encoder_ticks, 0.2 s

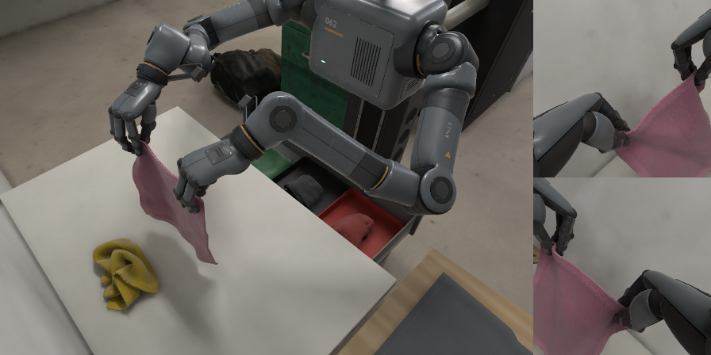R joints 47 51 -36 112 37 -65 48, 669 -115 406, 31 17 -93, 92 21 34, 0, tips 16 38 124, 24 51 125, 6 50 125, -13 47 121. L joints 46 36 -30 109 28 -74 42, 669 73 415, 32 -18 -93, -91 20 -35, 0, tips 14 -40 124, 24 -51 125, 6 -51 126, -13 -48 121. Torso joints 637. Base. Camera 872 490 953, -46 -49 -74, -73 69 0
2582,2630,1643,3324,2471,1314,2592,0,16,38,124,24,51,125,6,50,125,-13,47,121,2572,2452,1705,3292,2366,1211,2531,0,14,-40,124,24,-51,125,6,-51,126,-13,-48,121,637,0,0,2048

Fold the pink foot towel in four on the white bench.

2583,2628,1641,3320,2470,1316,2591,0,22,73,107,22,30,114,6,39,119,-12,47,121,2572,2451,1704,3288,2365,1215,2531,0,21,-74,107,22,-31,116,6,-38,119,-13,-48,121,637,0,0,2048
